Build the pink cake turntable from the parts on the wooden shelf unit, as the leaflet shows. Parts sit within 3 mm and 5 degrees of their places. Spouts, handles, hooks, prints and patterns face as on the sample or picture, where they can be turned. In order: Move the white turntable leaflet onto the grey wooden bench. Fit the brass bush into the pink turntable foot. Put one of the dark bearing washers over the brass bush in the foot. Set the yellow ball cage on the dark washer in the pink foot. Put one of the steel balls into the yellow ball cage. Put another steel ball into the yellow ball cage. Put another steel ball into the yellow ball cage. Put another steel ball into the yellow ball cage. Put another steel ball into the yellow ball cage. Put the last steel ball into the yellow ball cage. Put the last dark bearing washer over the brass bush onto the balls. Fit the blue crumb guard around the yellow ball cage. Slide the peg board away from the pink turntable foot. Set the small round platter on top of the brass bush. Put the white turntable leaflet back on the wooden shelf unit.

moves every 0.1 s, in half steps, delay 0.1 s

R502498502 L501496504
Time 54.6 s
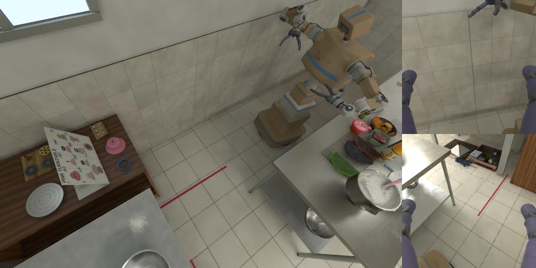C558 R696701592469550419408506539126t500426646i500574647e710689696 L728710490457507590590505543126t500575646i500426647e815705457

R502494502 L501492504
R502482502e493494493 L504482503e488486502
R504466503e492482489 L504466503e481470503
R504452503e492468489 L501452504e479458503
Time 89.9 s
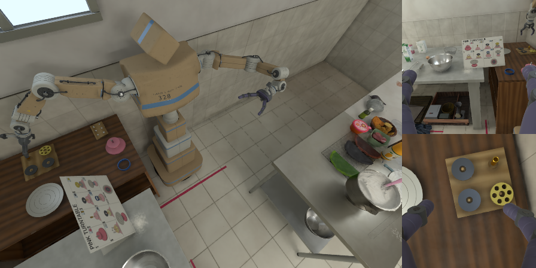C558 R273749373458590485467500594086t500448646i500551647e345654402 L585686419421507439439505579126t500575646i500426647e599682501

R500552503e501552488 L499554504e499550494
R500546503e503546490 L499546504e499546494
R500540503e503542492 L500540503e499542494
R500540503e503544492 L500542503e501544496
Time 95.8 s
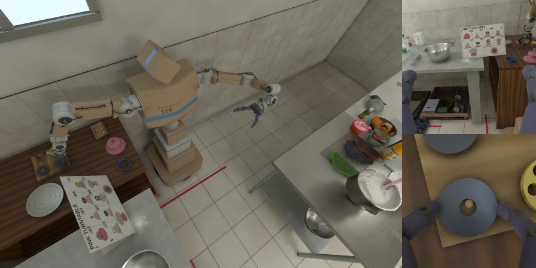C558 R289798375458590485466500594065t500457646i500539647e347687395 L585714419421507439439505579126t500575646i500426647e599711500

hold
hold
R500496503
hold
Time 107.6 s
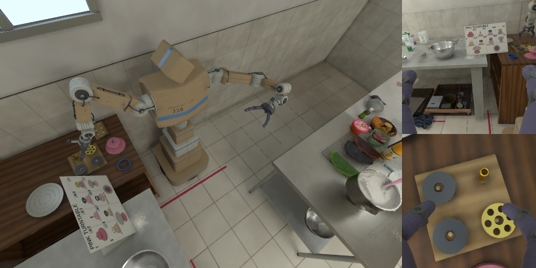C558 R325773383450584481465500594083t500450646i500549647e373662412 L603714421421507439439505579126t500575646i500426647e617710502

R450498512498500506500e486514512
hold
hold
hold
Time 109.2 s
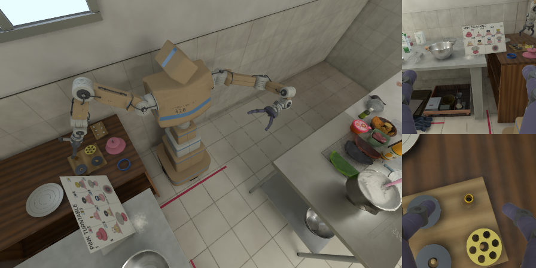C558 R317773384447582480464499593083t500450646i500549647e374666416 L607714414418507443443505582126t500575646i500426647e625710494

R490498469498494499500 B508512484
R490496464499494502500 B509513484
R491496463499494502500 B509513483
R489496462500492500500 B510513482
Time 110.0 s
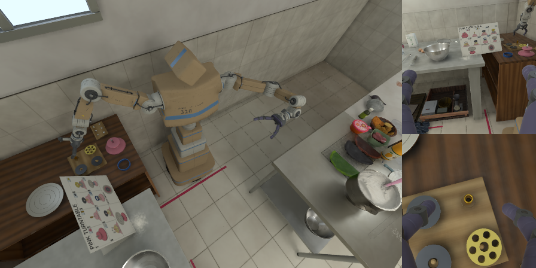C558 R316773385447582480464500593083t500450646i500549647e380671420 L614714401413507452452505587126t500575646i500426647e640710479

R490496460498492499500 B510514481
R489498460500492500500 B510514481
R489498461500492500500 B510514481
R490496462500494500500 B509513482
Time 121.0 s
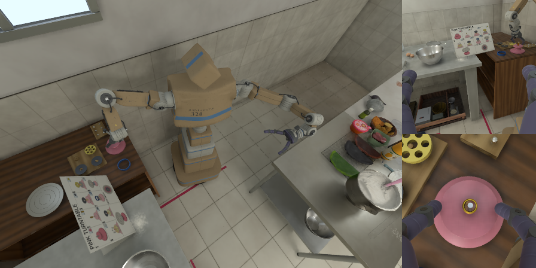C558 R369783409449583525544500590078t500452646i500546647e394679416 L622714379406507466466505594126t500575646i500426647e660710452

hold
hold
R499494502
R499472502
R498450499501496498500
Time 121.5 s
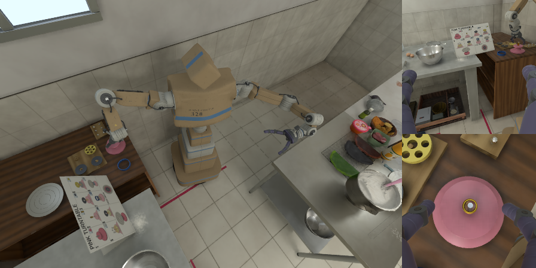C558 R369783409450583525544500590083t500449646i500549647e394677417 L622714379406507466466505594126t500575646i500426647e660710452

R490448488501486496500
R477462475500474494500
R467478463501466492500
R464490457499464491500
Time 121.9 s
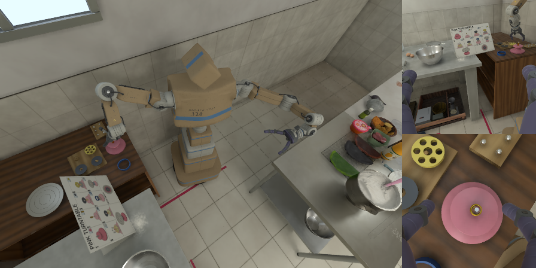C558 R366774405449584519532498595083t500449646i500549647e397670422 L622714379406507466466505594126t500575646i500426647e660710452

R463496455499464491500
R462498452499464491500
R463502455499464491500
R466506458499466491500
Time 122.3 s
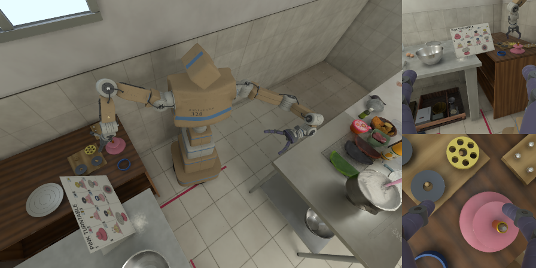C558 R358774395452588506507497600084t500449646i500549647e396670425 L622714379406507466466505594126t500575646i500426647e660710452

R469512461499464491500
R470518464499464491500
R472526466498464493500
R474534472498464493500
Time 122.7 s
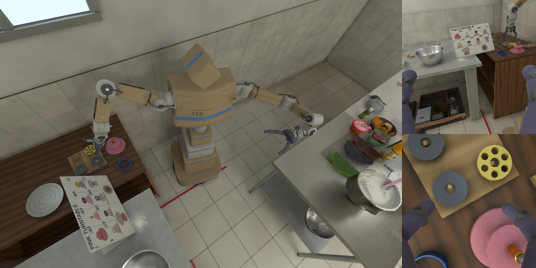C558 R352777386458591495481497598084t500449646i500549647e394674426 L622714379406507466466505594126t500575646i500426647e660710452

R477542475499464491500
R480544478499466491500
R486536485500472494500
R491526490499480496500
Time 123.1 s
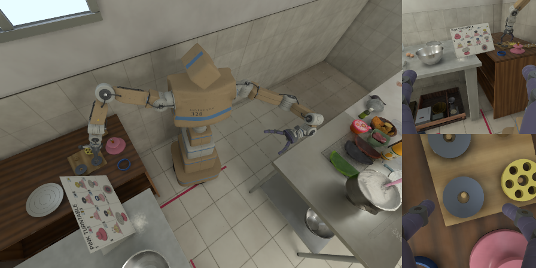C558 R347787380466593485458499591084t500449646i500549647e391681424 L622714379406507466466505594126t500575646i500426647e660710452

R496514494
R498502499497496501500
hold
R501496503500500500500
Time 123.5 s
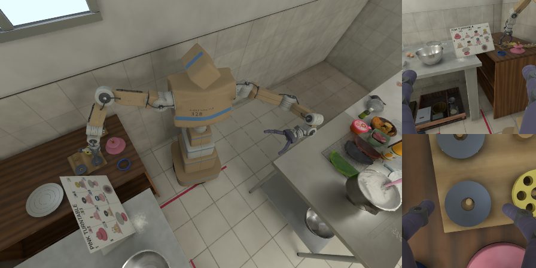C558 R346790379469593482451500587084t500449646i500549647e390683424 L622714379406507466466505594126t500575646i500426647e660710452

hold
hold
R501510503
R501522503
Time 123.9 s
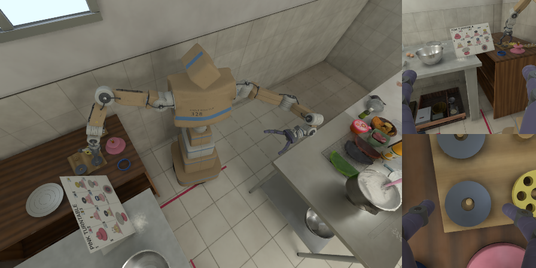C558 R346790379469593483451500587084t500449646i500549647e390684423 L622714379406507466466505594126t500575646i500426647e660710452

R501530503
R499530502
R502526501
R501518503
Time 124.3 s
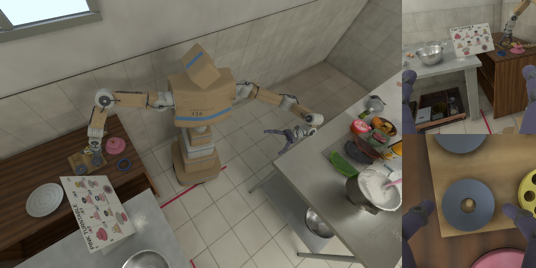C558 R346796378469594483451500587084t500449646i500549647e389689422 L622714379406507466466505594126t500575646i500426647e660710452

hold
hold
hold
hold
hold
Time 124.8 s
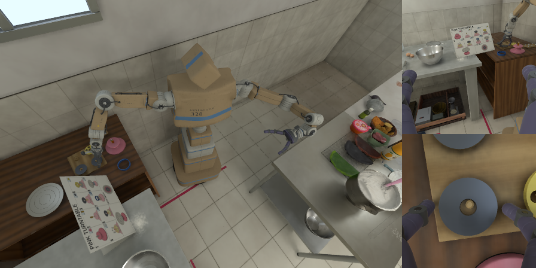C558 R346798379469593483451500587084t500449646i500549647e388690421 L622714379406507466466505594126t500575646i500426647e660710452

hold
R501496503
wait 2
Rt500507500i500495500
hold
Rt500505500i500495500
Ri500495500
Ri500495500
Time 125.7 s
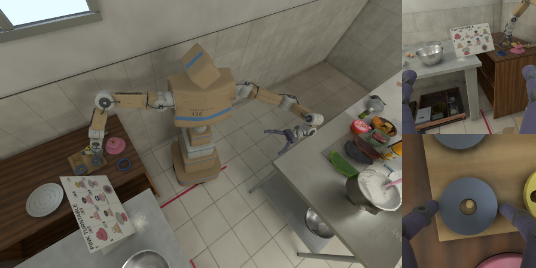C558 R346798379469593483451500587073t500456646i500545647e388690421 L622714379406507466466505594126t500575646i500426647e660710452

Rt500496500i500495500
Ri500495500
Ri500495500
Ri500495500
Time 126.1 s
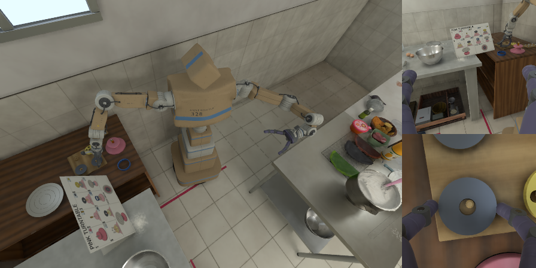C558 R346798379469593483451500587071t500452646i500540647e388690421 L622714379406507466466505594126t500575646i500426647e660710452

Ri500499500
Rt500504499i500495499
Rt500507500i500491499
Rt500507500
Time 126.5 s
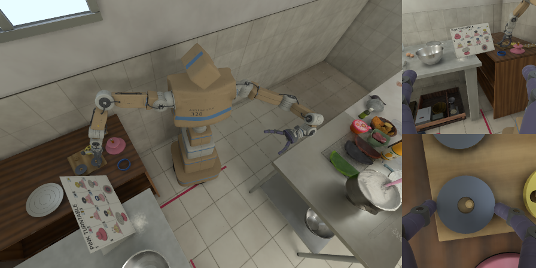C558 R346798379469593483451500587067t500454646i500537647e388690421 L622714379406507466466505594126t500575646i500426647e660710452

Rt500507500i500490499
Ri500489499
hold
R501482503
R501458503
R507432511
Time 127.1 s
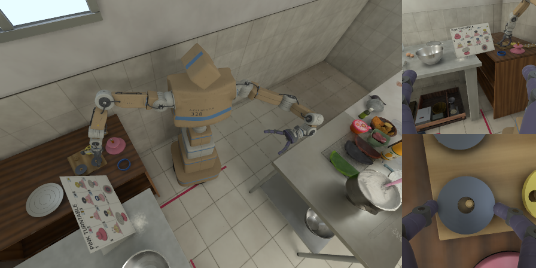C558 R346795379469593483451500587066t500454646i500537647e389687422 L622714379406507466466505594126t500575646i500426647e660710452

R517416523500498500500
R528410540500496500500
R539418557500494500500
R548438568
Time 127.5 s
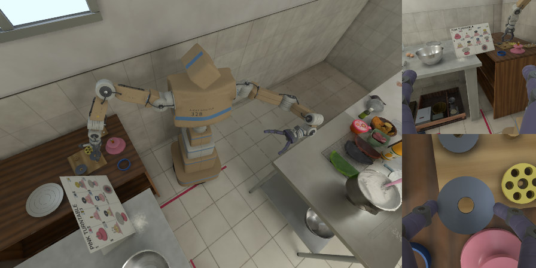C558 R352778386469593482449500586066t500454646i500537647e395671430 L622714379406507466466505594126t500575646i500426647e660710452

R556464580500496500500
R559486585501494498500
R559496585501494498500
R550504573501496498500
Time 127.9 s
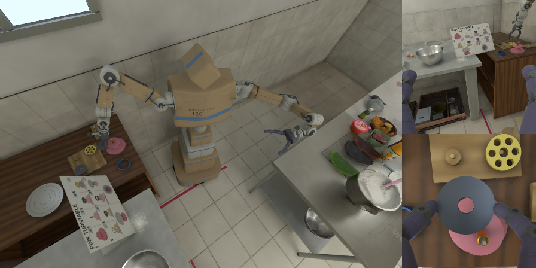C558 R363774402469593481446500584066t500454646i500537647e401661442 L622714379406507466466505594126t500575646i500426647e660710452

R539512557
R526514539501498498500
R510506519500498500500
hold
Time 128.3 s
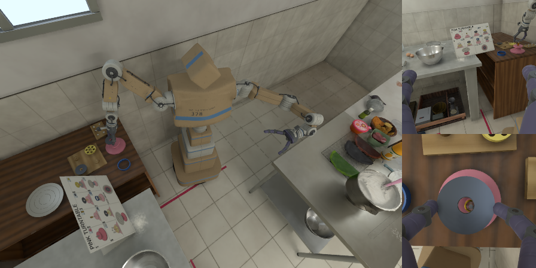C558 R369776410470593480445500583066t500454646i500537647e402661447 L622714379406507466466505594126t500575646i500426647e660710452

hold
hold
hold
hold
R499500502
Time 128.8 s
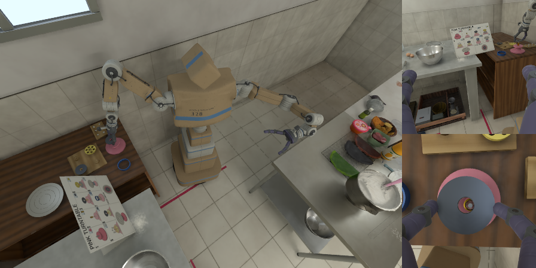C558 R369776410470593480445500583066t500454646i500537647e402661447 L622714379406507466466505594126t500575646i500426647e660710452

hold
hold
R499496504
hold
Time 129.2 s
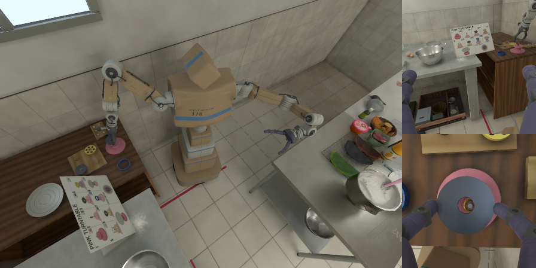C558 R369777410470593480445500583066t500454646i500537647e402661447 L622714379406507466466505594126t500575646i500426647e660710452

R499498502
R498504506
R496512511
R499520510
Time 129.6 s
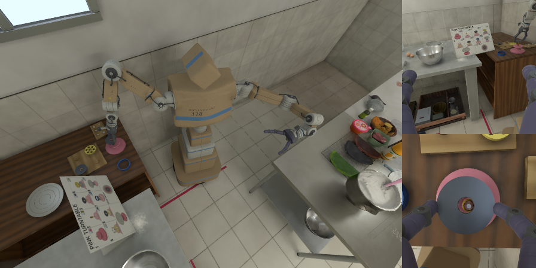C558 R368778411470593480445500583066t500454646i500537647e401662447 L622714379406507466466505594126t500575646i500426647e660710452

R500524506
R501524503
R501524503
R499522502
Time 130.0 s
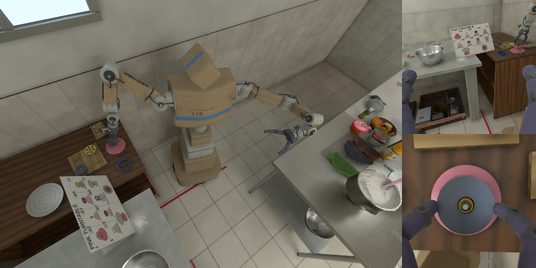C558 R369784412470593480445500583066t500454646i500537647e397666446 L622714379406507466466505594126t500575646i500426647e660710452

R499516502
R499508502
hold
R501498503
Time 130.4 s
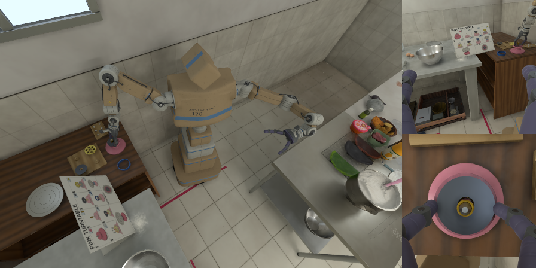C558 R368786412470593480445500583066t500454646i500537647e396668445 L622714379406507466466505594126t500575646i500426647e660710452

hold
hold
hold
Rt500503500i500495499
Rt500499500i500499500
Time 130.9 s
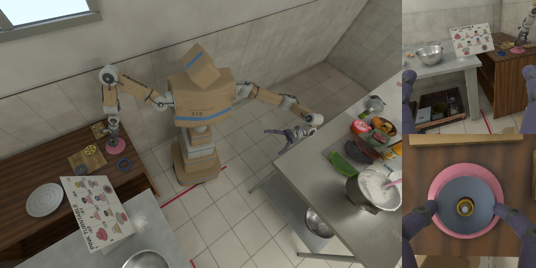C558 R368786412470593480445500583066t500454646i500537647e396668445 L622714379406507466466505594126t500575646i500426647e660710452

Rt500498500i500502500
Rt500496500i500504500
Rt500491500i500514500
Rt500495500
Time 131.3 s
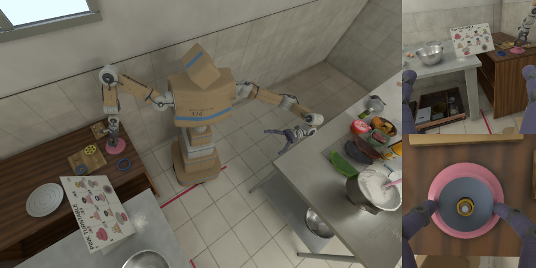C558 R369786412470593480445500583076t500449646i500542647e396668446 L622714379406507466466505594126t500575646i500426647e660710452

Rt500499500
hold
R499482502
R497458501
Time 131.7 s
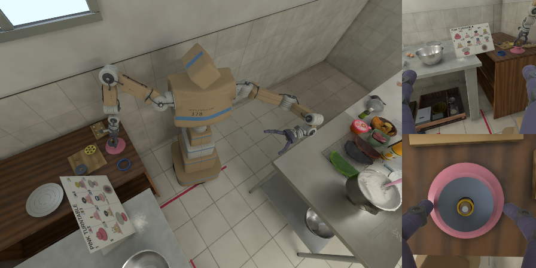C558 R368785412470593480445500583086t500448646i500551647e397667446 L622714379406507466466505594126t500575646i500426647e660710452

R482440496500508500500
R455440488500518500500
R425454477500526500500
R407478469499528502500
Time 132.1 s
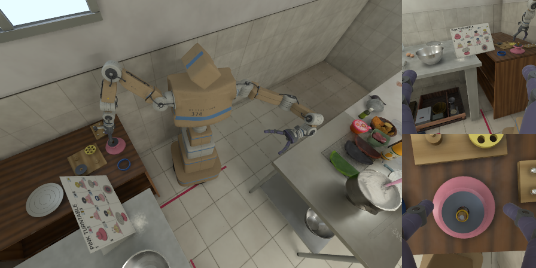C558 R360774409468593484454500589086t500448646i500551647e401661444 L622714379406507466466505594126t500575646i500426647e660710452

R400498466497528501500
R400514466497530501500
R406532471499532502500
R420554474501530503500
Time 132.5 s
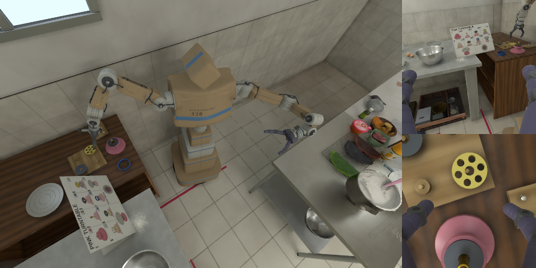C558 R339777402465593491475500597086t500448646i500551647e394671434 L622714379406507466466505594126t500575646i500426647e660710452

R441560481499526504500
R458558487499520504500
R476540496499512504500
R492518499499506502500
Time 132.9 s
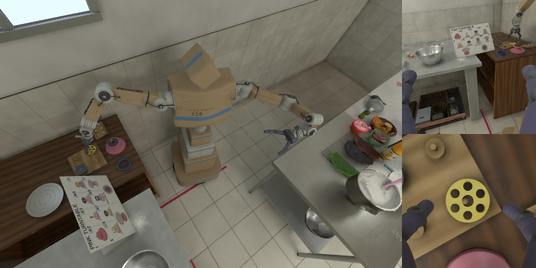C558 R329789399463593496489500599086t500448646i500551647e389685427 L622714379406507466466505594126t500575646i500426647e660710452

hold
R501496503
hold
R499504502t500503500i500497500
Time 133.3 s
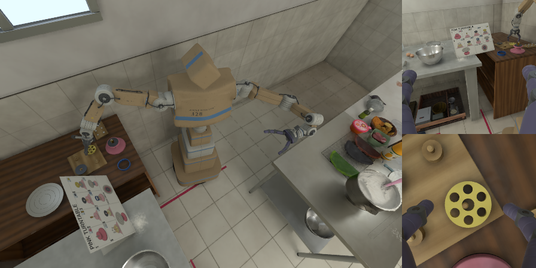C558 R329789399463593496490500600086t500448646i500551647e388685427 L622714379406507466466505594126t500575646i500426647e660710452

R500516500501500503500t500507500i500492500
R502526501t500502500i500498500
R502530501t500505500i500494500
R501526503t500498500i500503500
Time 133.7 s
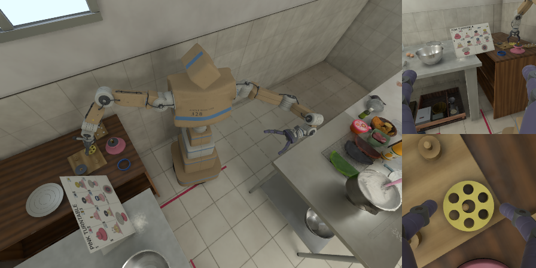C558 R329794398462592497490500600077t500453646i500546647e388689425 L622714379406507466466505594126t500575646i500426647e660710452

R501522503
R501512503
hold
hold
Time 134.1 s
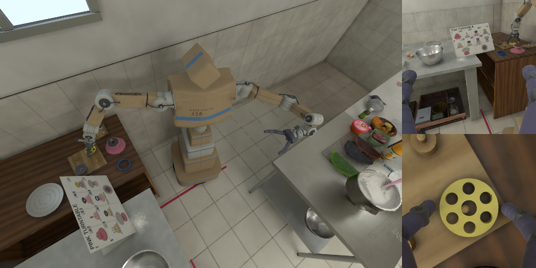C558 R329798398462592497490500600081t500451646i500549647e387692424 L622714379406507466466505594126t500575646i500426647e660710452

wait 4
R501496503
hold
hold
Rt500505500i500496500
hold
Ri500496500
Ri500496500
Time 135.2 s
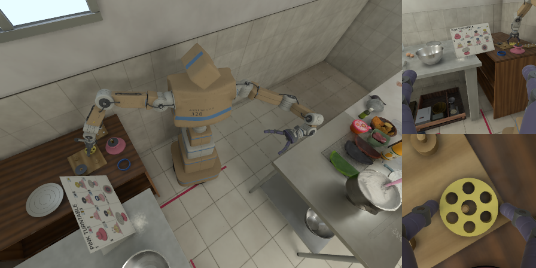C558 R329798398462592497490500600072t500456646i500544647e387692424 L622714379406507466466505594126t500575646i500426647e660710452

Ri500495500
Rt500502500
Rt500504500i500495500
Rt500500499i500499500
Rt500503499i500494499
Rt500507499i500488498
R501492503i500489499
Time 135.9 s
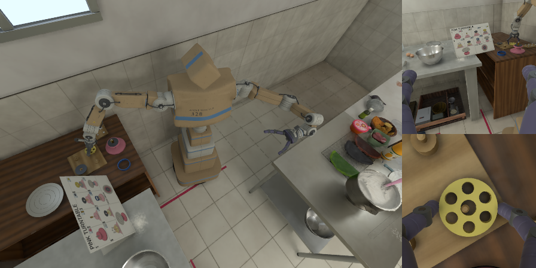C558 R329798398462592497490500600068t500456646i500541647e387692424 L622714379406507466466505594126t500575646i500426647e660710452

R506470502t500509500i500488499
R509444503e508460520
R522420510500502500500
R540410514500504500500
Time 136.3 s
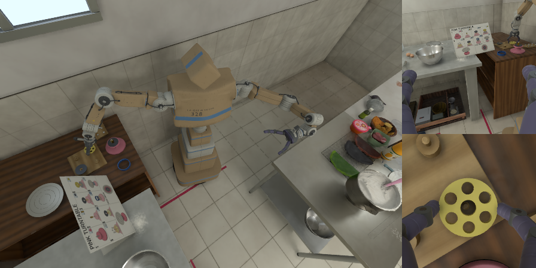C558 R331791399461592497491500600067t500457646i500541647e389684428 L622714379406507466466505594126t500575646i500426647e660710452

R560414522500506500500
R574428524500506500500
R588456527500506500500
R597480531501506498500
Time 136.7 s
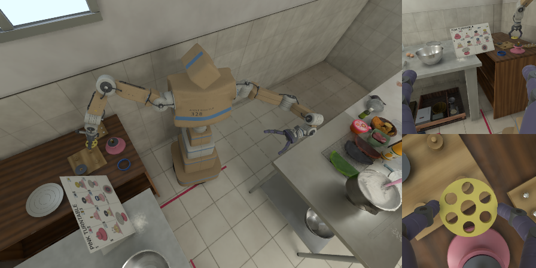C558 R343775403460592498494500600067t500457646i500541647e396668435 L622714379406507466466505594126t500575646i500426647e660710452

R601494532501506498500
R595500532501506498500
R576508525
R556514520501504498500
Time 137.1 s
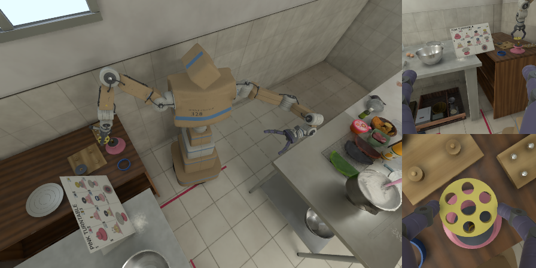C558 R364774409461592499498500600067t500457646i500541647e400663438 L622714379406507466466505594126t500575646i500426647e660710452

R530512511
hold
hold
hold
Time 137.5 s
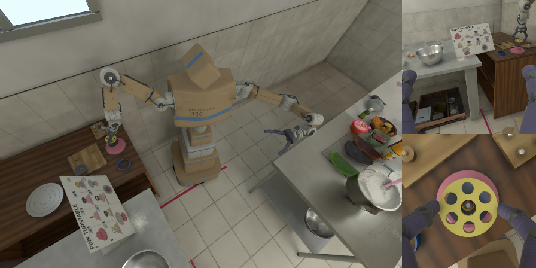C558 R369776410461592500500500600067t500457646i500541647e399663438 L622714379406507466466505594126t500575646i500426647e660710452

hold
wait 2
R499500502
hold
hold
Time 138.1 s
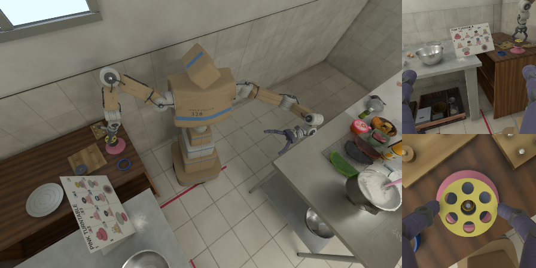C558 R369776410461592500500500600067t500457646i500541647e399663438 L622714379406507466466505594126t500575646i500426647e660710452

hold
R499506502
R497516501
R497524501
R499526502
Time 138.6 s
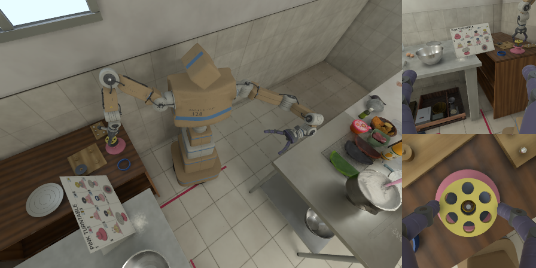C558 R369779410461592500500500600067t500457646i500541647e397666436 L622714379406507466466505594126t500575646i500426647e660710452

R501526504
R499524504
R499520502
R499516502
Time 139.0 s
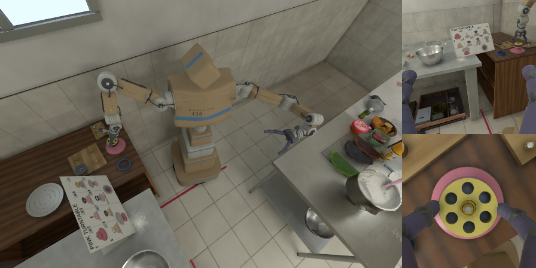C558 R369785410461592500500500600067t500457646i500541647e395670434 L622714379406507466466505594126t500575646i500426647e660710452

R499508502
hold
R501498503
hold
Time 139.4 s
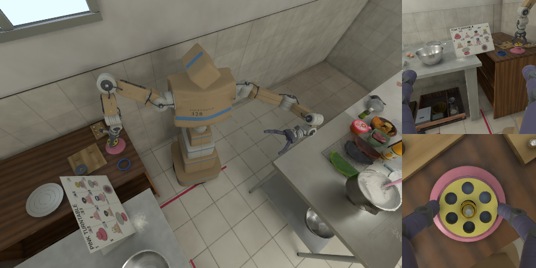C558 R369786410461592500500500600067t500457646i500541647e394671434 L622714379406507466466505594126t500575646i500426647e660710452

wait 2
Rt500506500i500490500
Rt500496503i500501503
Rt500482503i500517503
Rt500474501i500525501
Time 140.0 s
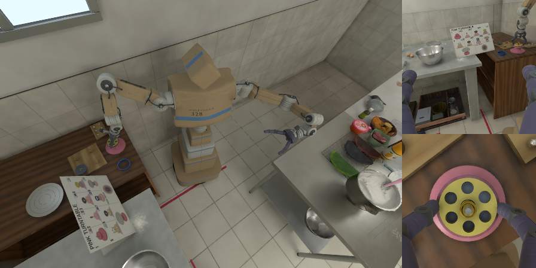C558 R369786410461592500500500600078t500451649i500545649e394671434 L622714379406507466466505594126t500575646i500426647e660710452

Rt500475497i500528497
Rt500486497i500519497
Rt500494498
Ri500504499
